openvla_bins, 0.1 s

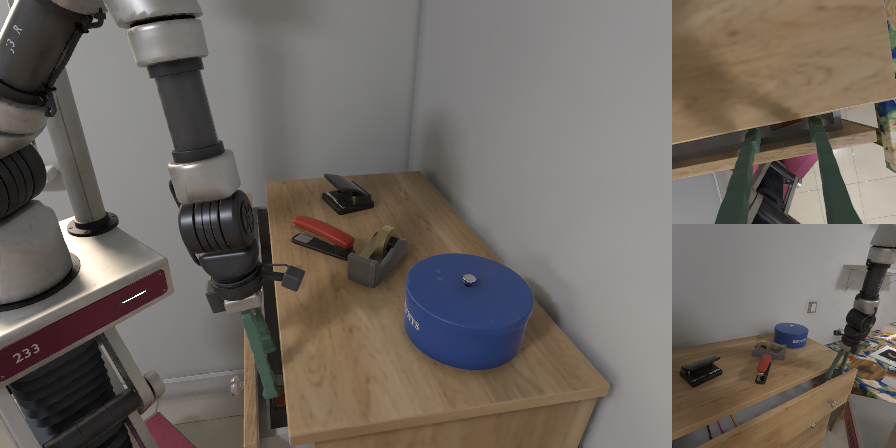R -101 218 689, 17 85 50, 17 48 -86, 75. Camera 1452, 0 -87 -49

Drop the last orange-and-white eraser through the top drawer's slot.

128 128 128 128 128 128 198
